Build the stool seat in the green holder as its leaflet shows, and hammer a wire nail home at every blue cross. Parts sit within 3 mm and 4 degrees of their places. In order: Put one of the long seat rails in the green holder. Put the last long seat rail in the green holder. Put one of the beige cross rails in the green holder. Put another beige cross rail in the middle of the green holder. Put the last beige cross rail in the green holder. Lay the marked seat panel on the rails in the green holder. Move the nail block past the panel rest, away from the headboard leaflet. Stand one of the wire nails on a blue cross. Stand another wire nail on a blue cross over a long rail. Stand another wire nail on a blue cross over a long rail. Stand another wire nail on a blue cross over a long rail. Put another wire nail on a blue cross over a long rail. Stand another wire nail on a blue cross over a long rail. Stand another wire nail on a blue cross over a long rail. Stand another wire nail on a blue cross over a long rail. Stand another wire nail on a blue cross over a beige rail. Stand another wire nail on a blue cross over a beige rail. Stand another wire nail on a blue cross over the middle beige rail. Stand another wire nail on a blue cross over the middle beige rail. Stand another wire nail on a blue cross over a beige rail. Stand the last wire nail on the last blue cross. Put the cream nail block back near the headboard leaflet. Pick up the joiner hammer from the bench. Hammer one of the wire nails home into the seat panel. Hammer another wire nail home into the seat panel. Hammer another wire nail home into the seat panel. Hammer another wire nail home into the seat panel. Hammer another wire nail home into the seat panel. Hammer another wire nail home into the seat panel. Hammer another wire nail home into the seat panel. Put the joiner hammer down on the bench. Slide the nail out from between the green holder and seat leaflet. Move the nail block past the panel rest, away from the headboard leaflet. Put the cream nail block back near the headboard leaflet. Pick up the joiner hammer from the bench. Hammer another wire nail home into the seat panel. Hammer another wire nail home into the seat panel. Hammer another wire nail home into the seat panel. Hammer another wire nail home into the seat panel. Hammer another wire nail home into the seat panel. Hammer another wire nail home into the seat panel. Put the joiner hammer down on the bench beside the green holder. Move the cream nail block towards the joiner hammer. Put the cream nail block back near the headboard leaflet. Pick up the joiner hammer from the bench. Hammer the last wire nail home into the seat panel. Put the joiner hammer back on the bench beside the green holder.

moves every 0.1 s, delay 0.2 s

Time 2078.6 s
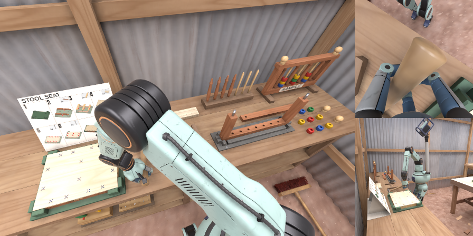C551 R462684312533594497410530469016t500502623i477504621m495478634e481550297 E484551

R497501499502501515500t500493507i526498406m501519384
R498501499501501513500t500490509m501518384
R499501499501501509500t500491511i526499406m499520383
R499500500501501505500t500492510i528500405
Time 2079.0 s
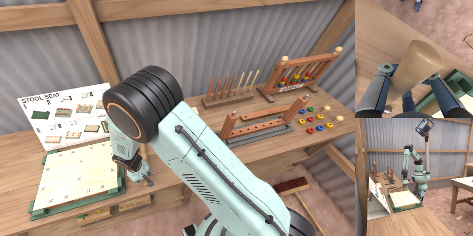C551 R459686312506600499404506471016t500502623i477504621m495478634e486543297 E484551

R499500500t500489512m501519384
Rt500491511i527498405m501518384
Ri526499405m499520383
Rt500494507m499519383
Rt500494508i525499406m502519384
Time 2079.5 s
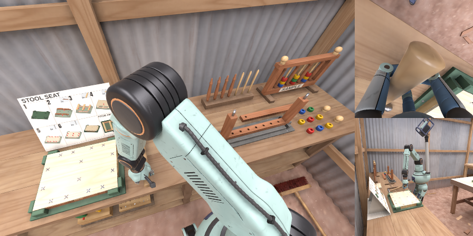C551 R459686312500600500404500472016t500502626i477504621m495478634e488542298 E484551

Rt500496505i528500404m502518384
Rt500496505i529501404m500519383
Rt500492504i524497406m503519383
Rt500489507i513490416m513511391
Rt500466519i494480448m533498424
Rt500443523i504487492m524500470
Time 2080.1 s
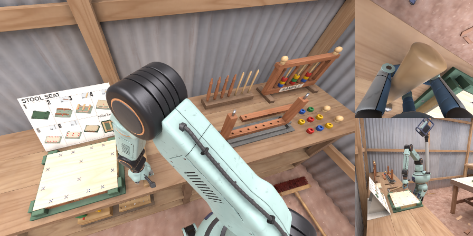C551 R459686312500600500404500472017t500504625i477504621m494479635e488542298 E484551

Rt500425520i539510529m490520507
Rt500421516i586540529m440551513
Rt500430507i582542522m436554506
Rt500474495i559528502m445540503
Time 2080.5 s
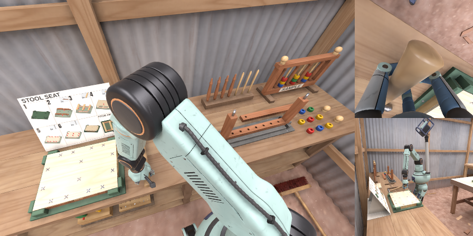C551 R459686312500600500404500472017t500488636i485503627m489481638e488542298 E484551

Rt500490498i532512493m472523493
Rt500497500i516504494m491511496
Rt500501501i508503496m497506498
Rt500502502i504501498m500503500
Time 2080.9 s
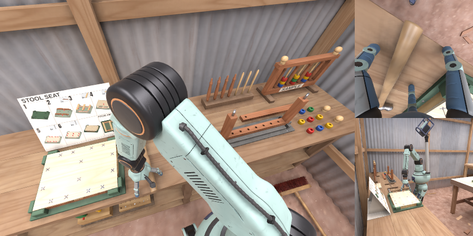C551 R459686312500600500404500472142t500416644i565540650m429534647e488542298 E484551

Rt500502502i501500500m501501501
Rt500501501m502501501
R501499500t500506501i494496500m508497501
R504497502498499499500t500514500i488493500m513494500
